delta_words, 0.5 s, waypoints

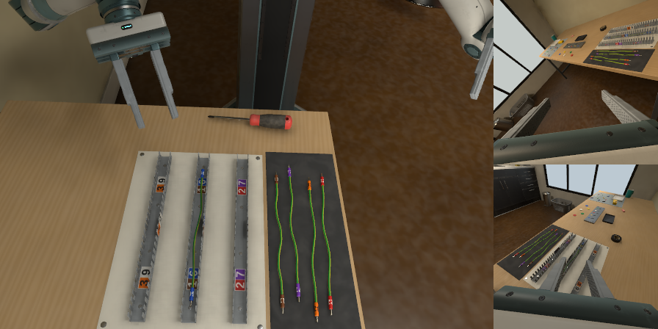R -137 473 456, 34 60 -72, -92 5 -39, 48. L 514 443 506, -35 53 -77, -70 40 59, 128. Camera 659, 3 80 60, 100 -4 0

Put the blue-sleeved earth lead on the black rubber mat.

R right 50 down 66 away 14 tipaway 17 cw 14 tipleft 5 close 26 L right 1 tipaway 0
